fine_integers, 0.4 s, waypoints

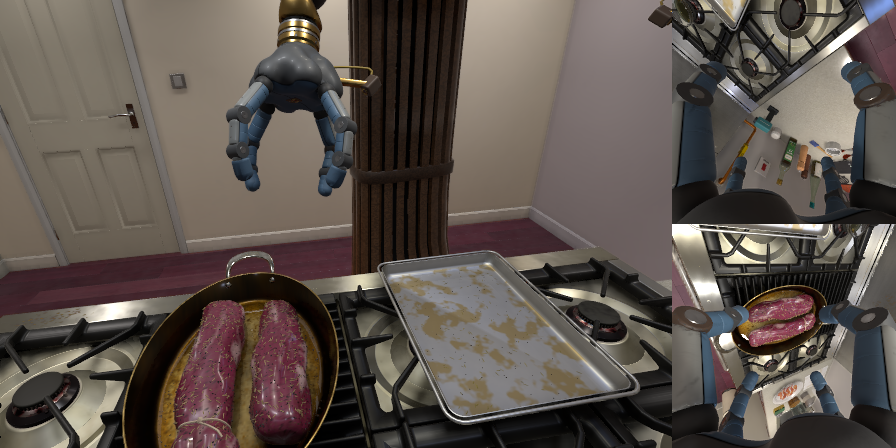R 601 -501 288, 43 -22 -88, 51 -75 43, 135, tips 0 -77 179, 77 0 179, 0 77 179, -77 0 179. L 770 107 366, 41 -7 -91, -91 7 -41, 195, tips 0 110 179, 110 0 179, 0 -110 179, -110 0 179. Camera 1081 -557 448, -87 22 -44, 26 96 -4
60079,-50089,28847,25976,8758,4915,13491,0,-7724,17876,7704,-31,17883,17,7727,17865,-7679,33,17861,76987,10745,36611,-19241,20875,-4818,19540,0,10977,17882,10981,0,17881,4,-10973,17884,-10968,0,17886

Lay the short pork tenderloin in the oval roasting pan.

done
